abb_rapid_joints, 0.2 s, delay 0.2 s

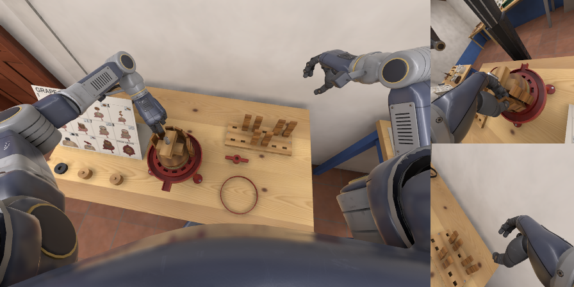R joints 86 52 -69 111 60 -72 -3, 474 -338 407, 17 4 -98, 96 21 18, 45, tips 15 16 125, 24 77 125, 7 77 125, -10 41 66, -21 39 60. L joints 31 66 -91 50 105 -98 -130, 461 182 226, -2 -7 -100, 86 51 -5, 5, tips 15 -35 125, 23 -54 126, 7 -55 125, -10 -43 56, -22 -42 51. Torso joints 805. Base. Head -5 65. Camera 95 -6 844, 42 -4 -91, -9 -100 0
T_ROB_R: MoveAbsJ [85.6,51.8,-68.5,111.4,59.5,-72.3,-2.7], vmax, fine, tool0;
T_ROB_R: g_MoveTo 45.5;
T_ROB_R: Set_thumb [14.6,16.4,124.5];
T_ROB_R: Set_index [23.6,76.9,125.0];
T_ROB_R: Set_middle [6.6,76.8,125.3];
T_ROB_R: Set_ring [-9.8,40.8,65.8];
T_ROB_R: Set_little [-21.1,39.4,59.8];
T_ROB_L: MoveAbsJ [30.7,66.3,-91.3,50.0,104.7,-97.7,-130.5], vmax, fine, tool0;
T_ROB_L: g_MoveTo 4.6;
T_ROB_L: Set_thumb [15.1,-34.7,124.7];
T_ROB_L: Set_index [23.1,-54.0,125.5];
T_ROB_L: Set_middle [6.8,-54.6,125.3];
T_ROB_L: Set_ring [-9.9,-43.1,55.8];
T_ROB_L: Set_little [-22.1,-41.5,50.8];
Set_torso [805.2];
Set_base [0.0,0.0,0.0];
Set_head [-5.1,65.0];

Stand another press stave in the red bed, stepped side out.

T_ROB_R: g_MoveTo 45.4;
T_ROB_R: Set_index [23.6,77.1,125.0];
T_ROB_R: Set_middle [6.6,77.1,125.5];
T_ROB_R: Set_ring [-9.9,40.8,65.3];
T_ROB_R: Set_little [-21.7,39.5,59.4];
T_ROB_L: MoveAbsJ [30.0,65.9,-91.4,49.0,104.4,-97.6,-131.4], vmax, fine, tool0;
T_ROB_L: g_MoveTo 0.0;
T_ROB_L: Set_thumb [17.1,-45.2,121.7];
T_ROB_L: Set_index [21.6,-47.5,123.0];
T_ROB_L: Set_middle [6.3,-50.6,123.3];
T_ROB_L: Set_ring [-10.2,-42.4,56.1];
T_ROB_L: Set_little [-21.7,-41.6,51.0];
Set_base [0.0,-0.1,0.0];
